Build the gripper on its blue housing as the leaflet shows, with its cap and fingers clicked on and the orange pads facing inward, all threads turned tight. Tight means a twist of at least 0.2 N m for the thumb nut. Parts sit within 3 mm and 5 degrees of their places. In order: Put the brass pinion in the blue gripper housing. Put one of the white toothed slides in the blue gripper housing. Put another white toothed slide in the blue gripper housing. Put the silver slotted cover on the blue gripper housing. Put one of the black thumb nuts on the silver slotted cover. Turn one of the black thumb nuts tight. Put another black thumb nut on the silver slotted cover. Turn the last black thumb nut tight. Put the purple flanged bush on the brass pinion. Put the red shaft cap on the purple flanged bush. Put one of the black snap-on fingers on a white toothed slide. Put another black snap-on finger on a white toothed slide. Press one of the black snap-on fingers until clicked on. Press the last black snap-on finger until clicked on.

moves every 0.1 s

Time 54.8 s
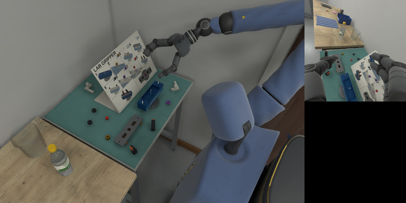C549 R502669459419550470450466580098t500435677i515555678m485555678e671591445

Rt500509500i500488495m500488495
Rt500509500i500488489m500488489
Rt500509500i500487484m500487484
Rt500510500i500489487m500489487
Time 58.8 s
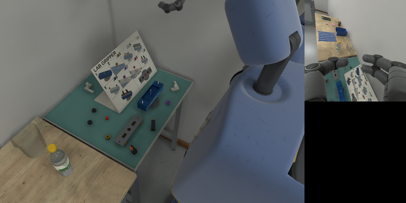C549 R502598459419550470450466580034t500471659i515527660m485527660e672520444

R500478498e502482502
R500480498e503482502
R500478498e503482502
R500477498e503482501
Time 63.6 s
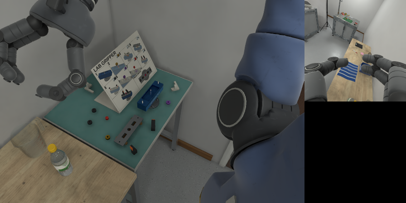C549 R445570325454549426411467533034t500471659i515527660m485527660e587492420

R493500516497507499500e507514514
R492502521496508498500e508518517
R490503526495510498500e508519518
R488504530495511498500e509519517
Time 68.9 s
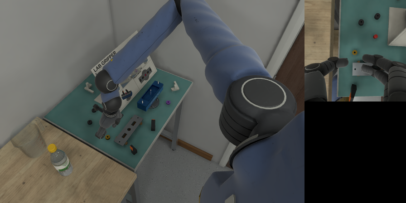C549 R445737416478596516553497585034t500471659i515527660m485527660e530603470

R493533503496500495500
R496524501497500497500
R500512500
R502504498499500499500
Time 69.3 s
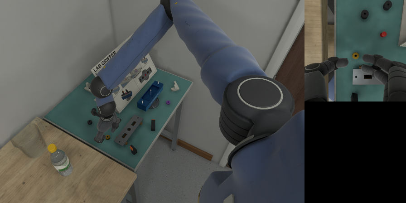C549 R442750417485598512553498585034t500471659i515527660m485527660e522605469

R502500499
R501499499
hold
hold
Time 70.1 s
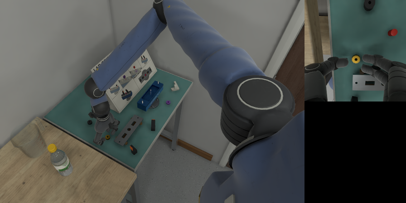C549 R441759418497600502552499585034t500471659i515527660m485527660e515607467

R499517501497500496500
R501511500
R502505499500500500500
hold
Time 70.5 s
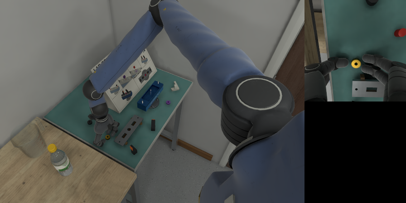C549 R440763419499600500552500585033t500471658i515527660m485527659e511609465

hold
R502500499
R502498499i500501501m500501501
hold
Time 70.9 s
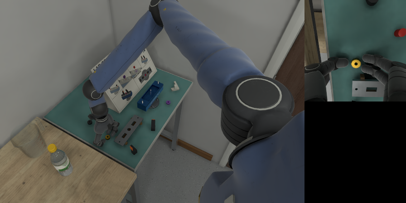C549 R440763419500600500552500585033t500471658i515527660m485527660e511609465

Rm500501501
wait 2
Rt500508500i500492500m500492500
Rt500512500i500488500m500488500
Ri500488500m500488500
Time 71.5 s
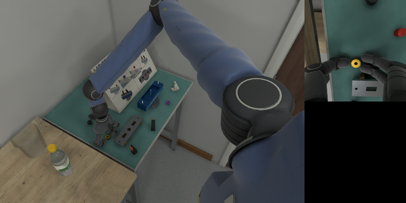C549 R440763419500600500552500585023t500477659i515522660m485522660e511609465

Rt500508500i500495500m500495500
Rt500495500m500499500
Rt500496499i500500499m500498499
Rt500497498i500498498m500497498
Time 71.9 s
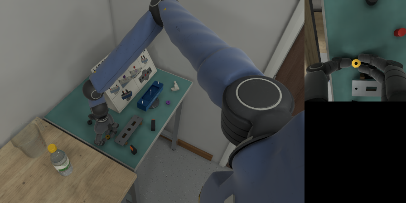C549 R440763419500600500552500585015t500480659i515517660m485518661e511609465

Rt500502499i500496499m500495499
Rt500503499m500496499
hold
Rt500503499m500497499
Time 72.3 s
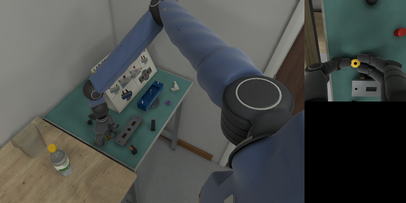C549 R440763419500600500552500585014t500479658i515514660m485516660e511609465

Ri500498499
hold
R502492500500503501500t500502500i500499500
R503480501501507502500
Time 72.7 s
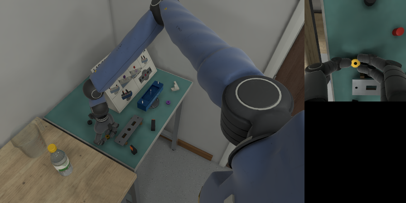C549 R441761419499600501555500584014t500479658i515514660m485516660e512609466

R508470505505514507500
R514464511509523514500i500498499
R519463516509530517500
R522465521507535517500t500502499
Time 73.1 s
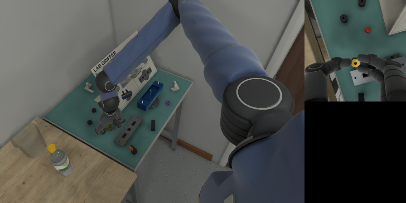C549 R446746425482597515581506559014t500479659i515514660m485516660e530605470

R523471523502538514500
R522475525497540511500t500503499
R522479526494540509500
R523481526494540508500e540495502
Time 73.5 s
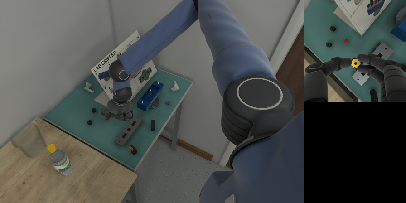C549 R455736436478595522598522503013t500479658i515514660m485516660e549601473

R524483526493540508500m500496499e540496500
R523484526493540508500e538497499
R524486526494540508500e536499498
R523488526494540508500
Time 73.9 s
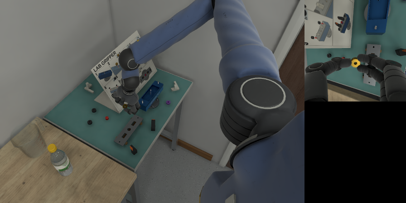C549 R465731448481595524579530446013t500479658i515514660m485516661e566600473

R523490527494541509500
R524491527494540509500
R525492528495540509500e534500496
R527493529495540509500e534502493
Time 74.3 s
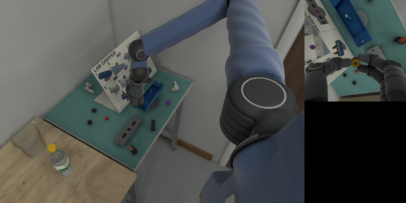C549 R475728460483595526530530409013t500479658i515514660m485516661e581599471

R527495531493540508500e532502493
R528497533490539505500e527503493
R527501534486537500500e516503497
R526505534481533496500e504502499
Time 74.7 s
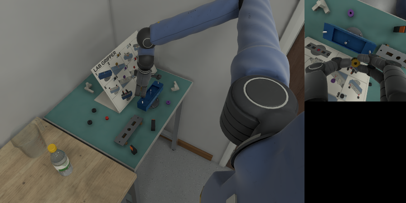C549 R485727473490598519480517404013t500479658i515514660m485516661e592600468

R522511529482527494500e493504502
R516516522487520495500
R509515512494512497500
R505506504498505499500t500501499m500497498
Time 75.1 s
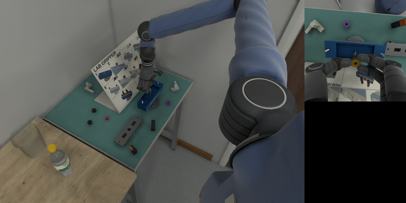C549 R493735483500600500451500413013t500479658i515514660m485516661e590601469

Rt500502499
Rt500501499i500499499
Rt500502499
R500499499
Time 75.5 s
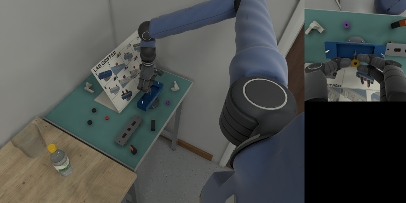C549 R493734483500600500451500413013t500479658i515514660m485515660e590601469

hold
hold
hold
hold
R507499496500501500500
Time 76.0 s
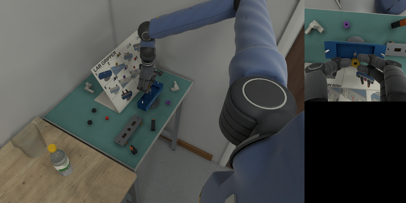C549 R493734483500600500451500413013t500479658i515514659m485515660e590601469

R512501494
R511502495
R506503497e499504500
R502504498
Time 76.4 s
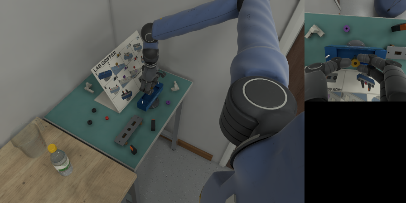C549 R497736481500600500450500413013t500479658i515514659m485515660e593601468

R501504499
R500502499
hold
hold
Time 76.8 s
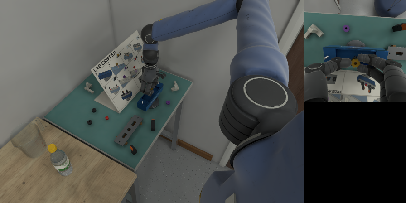C549 R497737481500600500450500413014t500479658i515514659m485516660e593601468

hold
R501508498
R501516498
R501516499
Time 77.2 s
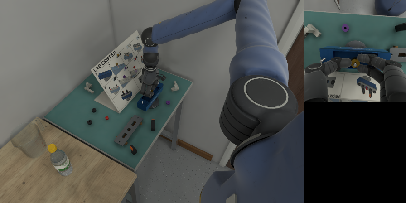C549 R497742481500600500450500413013t500479658i515514659m485516660e591601469

R501512499500500500500i500499500
R501505499t500503499
Rm500496498
hold
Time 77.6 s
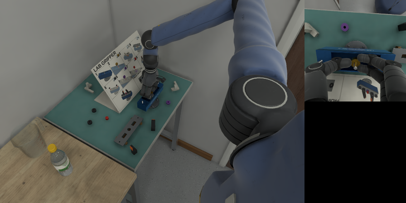C549 R497745481500600500450500414013t500479658i515514660m485516660e589601469

hold
Rt500502499m500497498
Rt500501500m500499500
Rt500499500i500501500m500501500
Rt500498500i500502500m500502500
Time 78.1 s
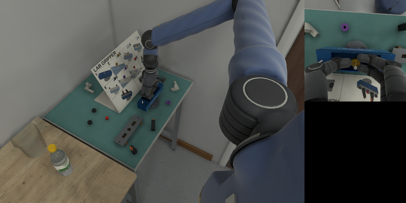C549 R497745481500600500450500414014t500479659i515514660m485516661e589601469

Rt500496500i500504500m500504500
Rt500495500i500505500m500505500
Ri500510501m500507500
Rt500499500i500511501m500505500
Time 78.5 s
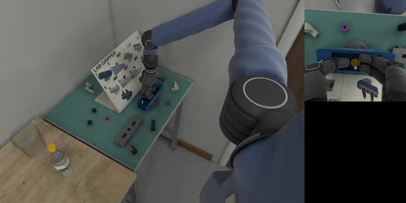C549 R497745481500600500450500413023t500474659i515518659m485521661e589601469

Ri500510501
Rt500501500i500507501
hold
hold
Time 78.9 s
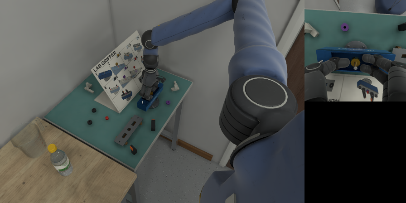C549 R497745481500600500450500414029t500474658i515527660m485524661e589601469

R500497498e499505500
R500489498i500501500
R501479499501499500500i500500501
R502469499506496502500i500498500
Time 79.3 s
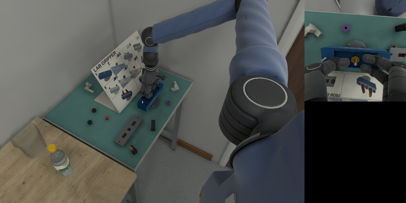C549 R497739482500600502451501413029t500474658i515528660m485524661e592601468

R502462498513493504500i500496500e527496492
R503457497518490505500e534495490
R504456498519488505500e533492489
R509453502514485501500e529489490
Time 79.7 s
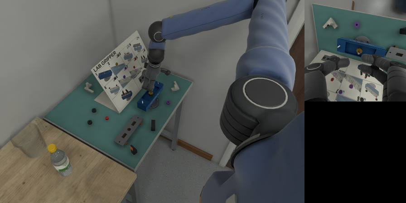C549 R498721482491596525465520409027t500474658i515524660m485524661e606598464

R513457508507482497500e525490491
R518490513498482493500e511495496
R521525516491484491500e495500503
R516538514491488493500e488503506
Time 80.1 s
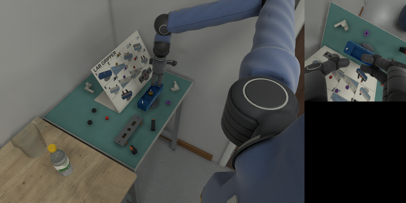C549 R506721487494598518490518402027t500474658i515524660m485524661e611596462

R510529508495492496500e490503505
R506515502
hold
hold
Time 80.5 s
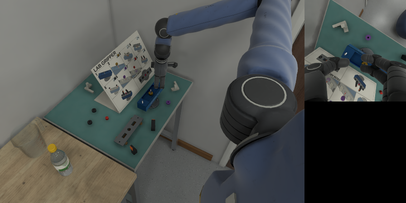C549 R508727489496599515495515401027t500474658i515524660m485524661e610596462

hold
hold
R500500500
R499500500
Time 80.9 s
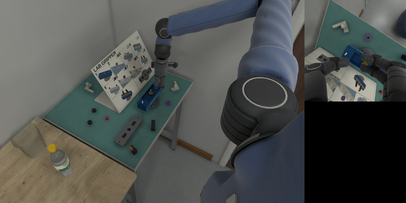C549 R508727489496599515495515401027t500474658i515524660m485524661e610596462

R499500499
hold
hold
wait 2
Rt500493508i500508507m500507507
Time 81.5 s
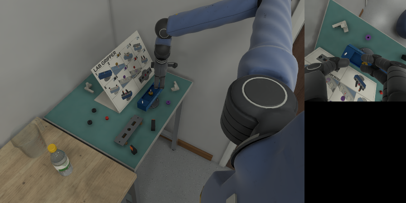C549 R508728489496599515495515401027t500474658i515524660m485524661e609596462

Rt500473518i500528517m500528517
Rt500451520i500551519m500551519
Rt500448511i500557510m500557510
Rt500462502
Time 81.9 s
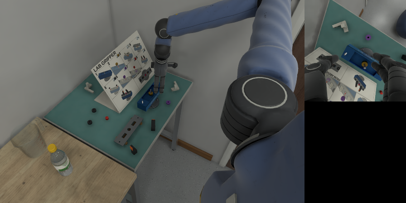C549 R508728489496599515495515401117t500430680i515570681m485571681e609596462

Rt500479497
Rt500490497i500506498m500507498
Rt500495498
R500497499500499500500t500503499i500496500m500497499
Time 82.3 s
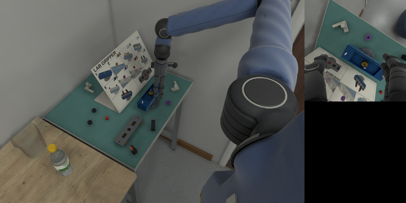C549 R508728489496599515495515401152t500409677i515590678m485590678e609596462

R502491500501497500500t500512500i500487500m500488500
R506485501502495500500t500513500m500488500
R512487504503491499500t500511500i500489500m500489500
R517493507505487498500t500507500i500488500m500489500e515497493
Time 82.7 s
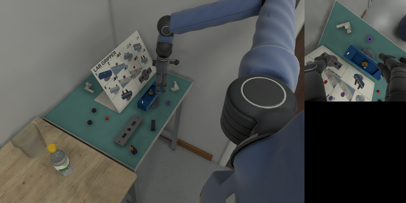C549 R511724490495598518504518402132t500422677i515576678m485577678e613594461

R518499508506484498500t500506500i500488500m500489500
R519503508507482497500t500505500i500488500m500489500
R518506508507481496500t500506500i500488500m500489500
R518507508506480495500t500507500i500488500m500489500e509494495
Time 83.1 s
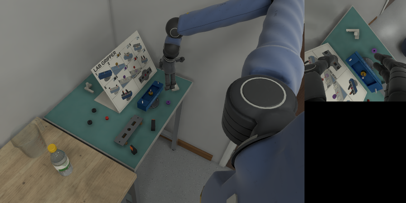C549 R518725494494597525530526408111t500429677i515562678m485564678e619591458

R517507507504479494500t500508500i500488500m500489500e507496496
R516508507503479494500t500509500i500488500m500488500e503494498
R516510507502479494500t500509500i500488500m500488500e501494499
R516510507501479494500t500509500i500488500m500488500e501495499
